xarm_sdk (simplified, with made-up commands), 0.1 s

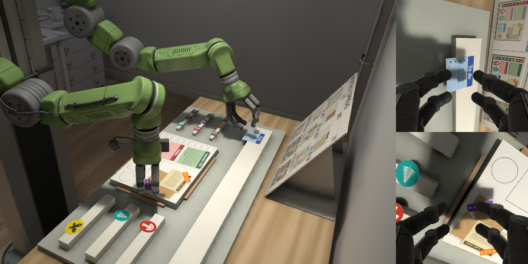R 482 -99 71, -1 3 -100, -52 85 3, 40, tips 19 -28 147, 18 28 147, -18 28 147, -18 -27 147. L 617 305 87, 51 0 -86, 86 0 51, 29, tips 19 23 146, 18 -23 147, -18 -22 146, -18 23 147. Base. Camera 868 -663 657, -35 77 -53, 90 43 5
right.set_servo_cartesian([482.1, -99.1, 71.1, 178.2, 0.2, -148.6])
right.set_gripper_position(267)
right.move_thumb(18.7, -27.7, 146.8)
right.move_index(18.4, 27.9, 146.8)
right.move_middle(-18.4, 27.9, 146.7)
right.move_ring(-18.4, -27.4, 146.8)
left.set_servo_cartesian([617.3, 304.6, 86.7, 149.4, 0.1, 90.2])
left.set_gripper_position(198)
left.move_thumb(18.6, 22.9, 146.3)
left.move_index(18.4, -22.5, 146.6)
left.move_middle(-18.4, -22.5, 146.4)
left.move_ring(-18.4, 22.7, 146.8)
base.move(0.0, 0.0, 0.0)

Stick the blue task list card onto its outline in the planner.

right.set_servo_cartesian([495.7, -130.6, 71.2, 178.9, 0.4, -158.1])
right.set_gripper_position(266)
right.move_thumb(18.7, -27.5, 146.8)
right.move_index(18.4, 27.3, 146.6)
right.move_middle(-18.4, 27.8, 146.8)
right.move_ring(-18.4, -27.2, 146.9)
left.set_servo_cartesian([617.2, 304.6, 86.7, 149.4, 0.1, 90.2])
left.set_gripper_position(201)
left.move_thumb(18.6, 23.0, 146.3)
left.move_index(18.4, -22.9, 146.7)
left.move_middle(-18.4, -22.8, 146.5)
left.move_ring(-18.4, 23.0, 146.9)
